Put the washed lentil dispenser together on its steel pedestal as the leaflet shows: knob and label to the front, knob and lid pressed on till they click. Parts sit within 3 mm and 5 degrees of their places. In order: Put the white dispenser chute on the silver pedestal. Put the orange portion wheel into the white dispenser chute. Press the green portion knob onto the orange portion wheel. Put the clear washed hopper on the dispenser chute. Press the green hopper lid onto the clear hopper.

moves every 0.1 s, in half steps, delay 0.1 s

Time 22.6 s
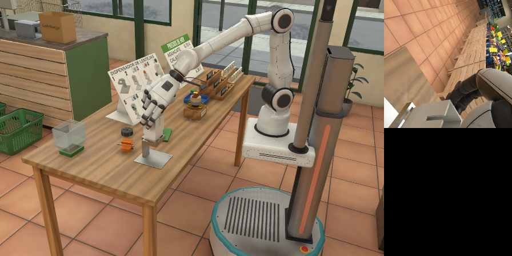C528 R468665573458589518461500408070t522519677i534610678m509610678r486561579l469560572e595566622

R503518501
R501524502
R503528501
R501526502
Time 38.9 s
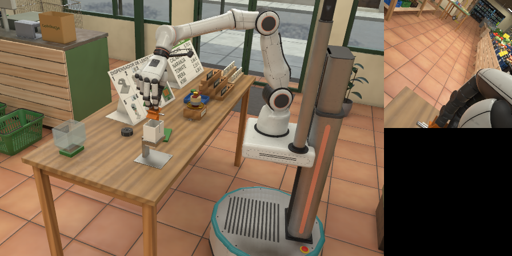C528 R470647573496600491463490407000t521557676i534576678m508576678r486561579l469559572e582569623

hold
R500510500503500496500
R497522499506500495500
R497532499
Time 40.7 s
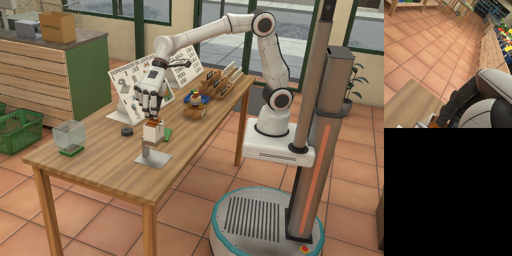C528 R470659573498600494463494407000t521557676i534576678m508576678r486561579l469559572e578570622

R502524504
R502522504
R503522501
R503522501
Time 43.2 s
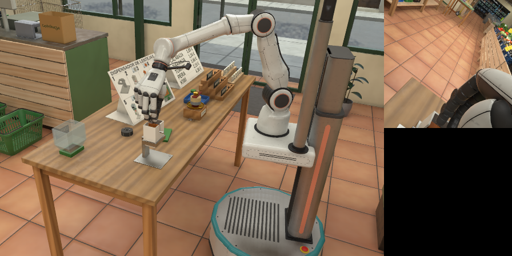C528 R470661573498600494463494407007t521552676i533581678m508581678r486557590l469556580e577570622

Rt500493502i501511503m500496497l501500502
Rt499473504i499532505m499482479l501499502
Rt500453503i494551502m499476452r500500501
Rt501447498i489553495m500487440l500500502
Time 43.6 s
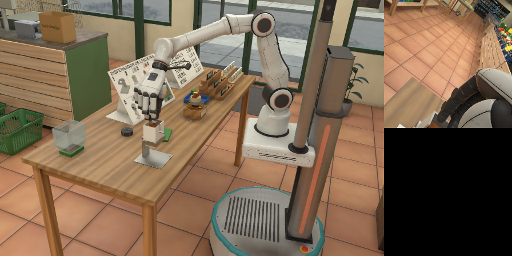C528 R470661573498600494463494407019t521543679i534594681m509574671r486557592l470555582e577570622

Rt501458495i491535494m501499459r500500501
Ri493516495m502502481r500500501
Rm501501493
Rm501501494
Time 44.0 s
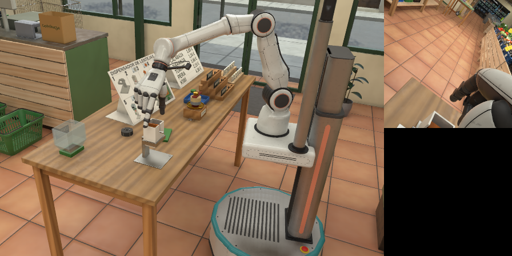C528 R470661573498600494463494407095t522487676i523647677m508560612r486557594l470555584e577570622

Ri500501500m500502496
hold
hold
hold
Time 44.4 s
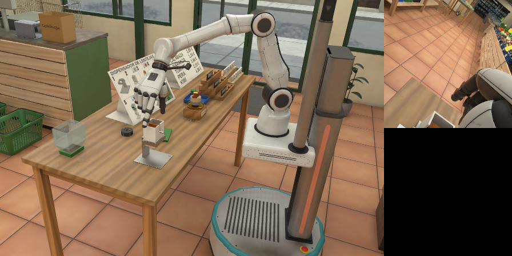C528 R470661573498600494463494407099t522485675i521649676m509562606r486557594l470555584e577570622

R502488517501508497500t500508501i500497501
R502478535503516496500t500513502i500492502
R504474552504522495500t500516501i500489502
R506476564507526492500t500513500i500490501
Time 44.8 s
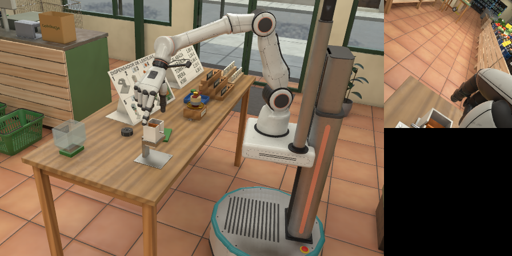C528 R470659576499600495458496410090t522492676i522645677m509562606r486557594l470555584e579570623

R506482578509530491500t500510500i500489500
R509488588510532493500t500511500i500489500
R513494597512534494500t500514500i500490500
R513500597513534495500i500489500
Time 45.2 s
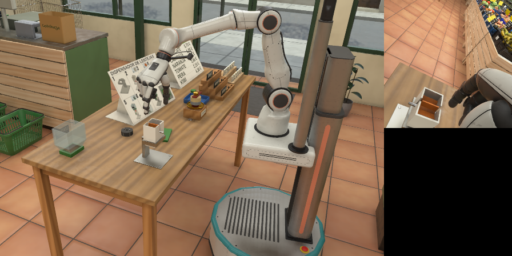C528 R471656590504600500441502419069t522506677i522631678m509562606r486557594l470555584e585568625

R515504600513534495500t500509498i500490500
R517508599513532495500t500508492i500490499
R517512599513534495500t500509486i500489491
R519514603514534497500t500506487i500488484
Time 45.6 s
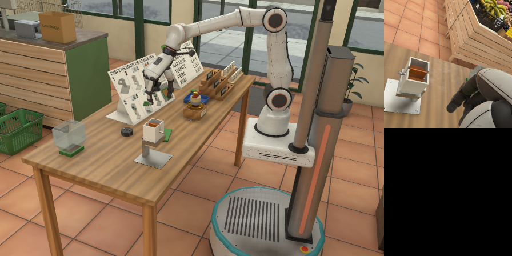C528 R474657614509599507421512440046t522522674i522616678m509562606r486557594l470555584e592566627

R520514602514534497500t500503491i500495490
R522516601514534497500t500502495i500497491
R520520602514534497500t501504493i501497495
R521522604515534499500t500501498i501498496
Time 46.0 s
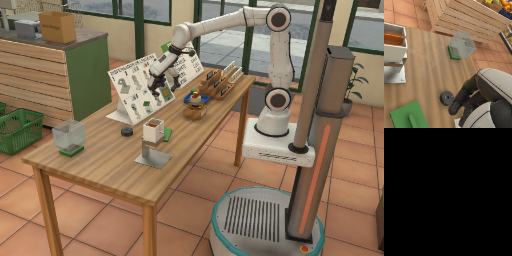C528 R478660634514598511409517461034t522529661i522606665m509562606r486557594l470555584e596565628

R522522601515532499500
R523520598514532497500t500498502
R523522603514534497500
R525526602515534499500
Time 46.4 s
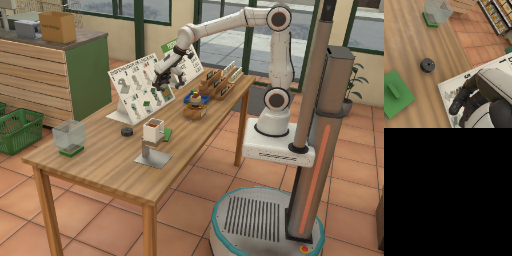C528 R483665659519597516403521490031t522530658i523603660m509562606r486557594l470555584e597565629

R526526599515534499500
R524524600515532499500
R525526602513532500500
R527528601513534500500
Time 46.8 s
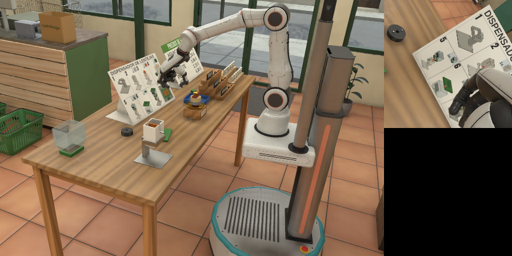C528 R488670681525595518404521518032t523529658i523603660m509562606r486557594l470555584e595566632

R528526598514534502500
R528526598514534502500
R528528598513534500500
R528528598513534500500
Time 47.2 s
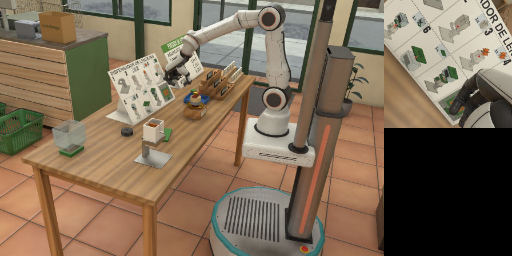C528 R494676703529594518412518544032t523529658i523603660m509562606r486557594l470555584e590567636

R528530598513532500500
R529530597513532500500
R529530597513534500500
R531532596514534502500
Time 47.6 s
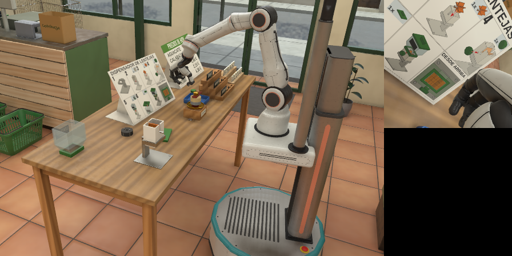C528 R499682722533593517424515564032t523529658i523603660m509562606r486557594l470555584e583570644

R531534596513534500500
R531534596513534500500
R531536592512534501500
R530540586512532501500
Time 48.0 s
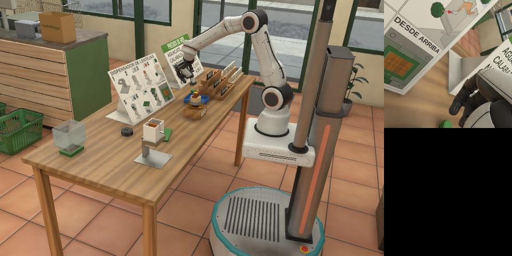C528 R507690745537592514447509584032t523529658i523603660m509562606r486557594l470555584e575576654

R527542576512530501500
R522540561510526502500
R516538541509518500500
R511536526507514501500
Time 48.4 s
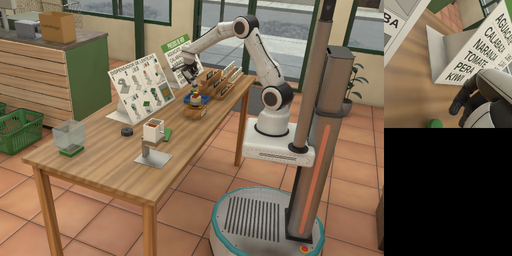C528 R512699762539592510468503595032t523529658i523603660m509562606r486557594l470555584e568584664

R505522509
hold
R501498497
hold
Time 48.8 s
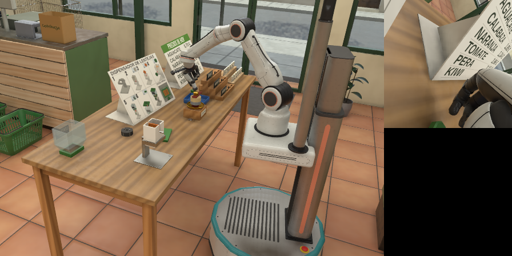C528 R514704765539592510474501597032t523529658i523603660m509562606r486557594l470555584e566587667

hold
hold
R501498497
R500498496
hold
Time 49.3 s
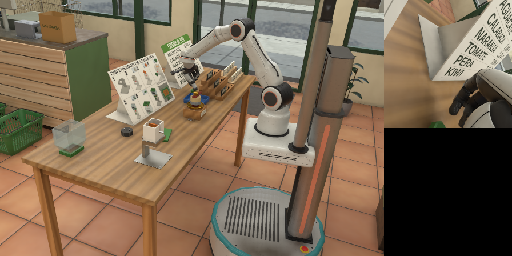C528 R514704765539592511473500596032t523529658i523603660m509562606r486557594l470555584e566587667

hold
hold
R504510500
R508524503501502497500
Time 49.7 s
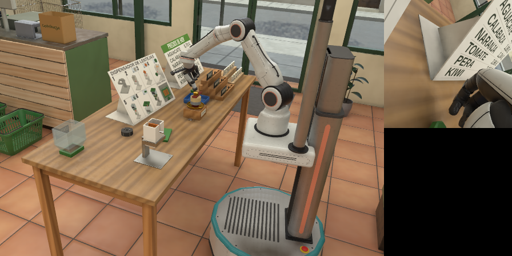C528 R513704765539592511473500596032t523529658i523603660m509562606r486557594l470555584e566587667

R510530502
R508526503500500500500
R507518501
R508516498
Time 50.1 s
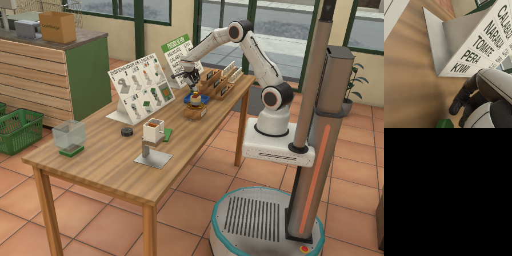C528 R515710766540591510474501597032t522529658i523603660m509562606r486557594l470555584e564590669

R506508499
hold
hold
R501498497
Rt501504496i501497496
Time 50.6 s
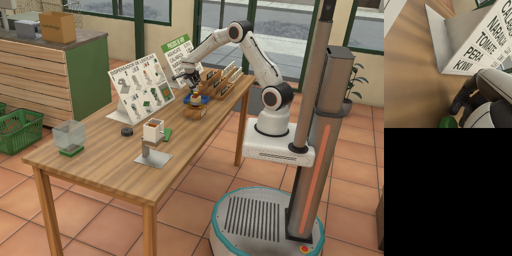C528 R516712766540591510474500597032t523529658i523603660m509562606r486557594l470555584e564590670

Rt501506496i501495496
hold
Ri500496499
Ri500495500
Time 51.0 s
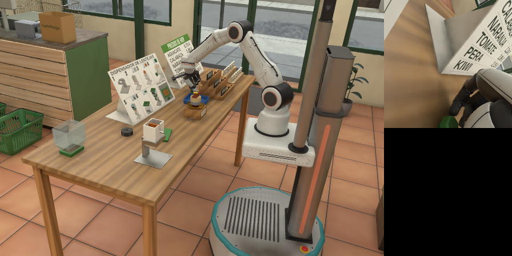C528 R516712766540591510474500597024t524535655i524599656m509562606r486557594l470555584e564590670

hold
Rt501505500i501496500
Ri501495500
hold
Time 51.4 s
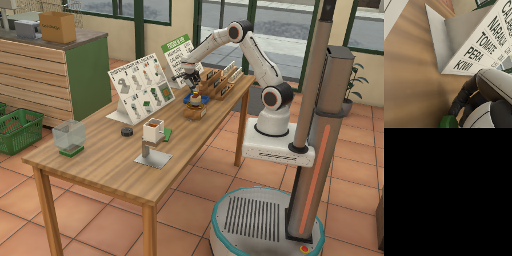C528 R516712766540591510474500597021t524536654i524594656m509562606r486557594l470555584e564590670

Rt500504498i501494498m500500498r500500498l501500499
Rt501512495i502488494m500499495r500500496l501501496
Rt501518493i503483491r500500496
R502498499t501517494m500500495r500500496l501501496
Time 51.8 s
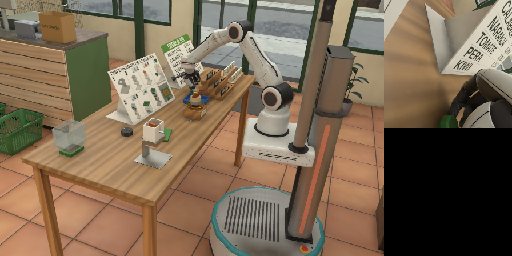C528 R516712766540591510474500597017t524538654i525592656m509562604r486557592l470556583e564590670

Rt501518494i503482492m500500495r500500496l501501497
Ri503482493r500500496l501501497
Rm500500496r500501496l500501497
Rm500500496r500501496l500501497
